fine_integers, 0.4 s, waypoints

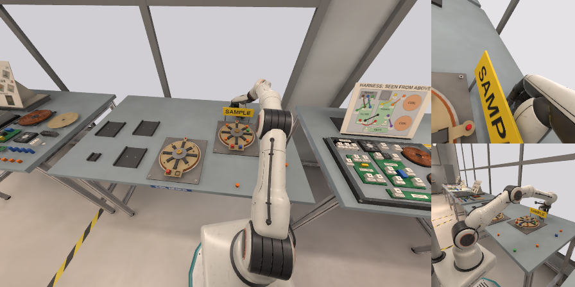R 847 -129 2, 0 0 -100, 86 51 0, 10, tips 24 44 154, 25 89 156, 9 62 106, -14 57 94, -30 55 85. Base. Head -8 47. Camera 22 144 631, 68 -10 -73, -14 -99 0
84709,-12865,233,-15598,-27240,38,996,2414,4419,15413,2473,8904,15632,923,6186,10561,-1375,5709,9353,-2999,5511,8499,0,0,0,-1398,8188

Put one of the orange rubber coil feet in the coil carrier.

84709,-12856,337,-15598,-27240,37,272,2419,4848,15420,2504,8133,15651,918,6196,10582,-1381,5708,9336,-2966,5505,8511,-5,38,10,-1376,8200
